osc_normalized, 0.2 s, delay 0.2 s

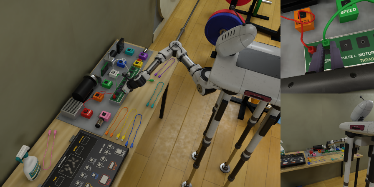R 812 120 943, 71 1 -71, 1 -100 0, 13. Base. Camera 209 1309 2415, 23 -62 -75, -92 -39 4

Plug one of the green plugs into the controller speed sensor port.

[0.000, 0.000, 0.000, 0.000, 0.000, 0.000, 1.00, 0.000, 0.000, 0.000]
